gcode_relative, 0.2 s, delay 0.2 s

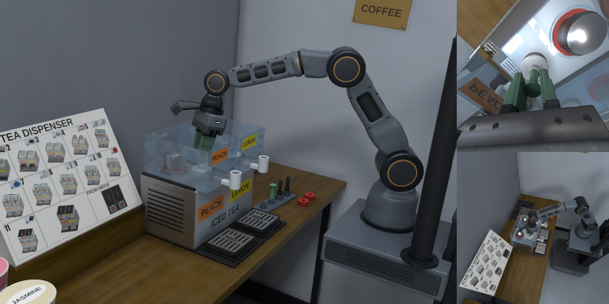R 545 244 288, 10 19 -98, 87 -50 0, 23. Base. Camera -188 1323 733, 49 -81 -33, -85 -53 6

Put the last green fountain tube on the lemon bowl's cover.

G91 G1 X0.0 Y0.0 Z0.0 A0.0 B0.0 C0.0 S33.6
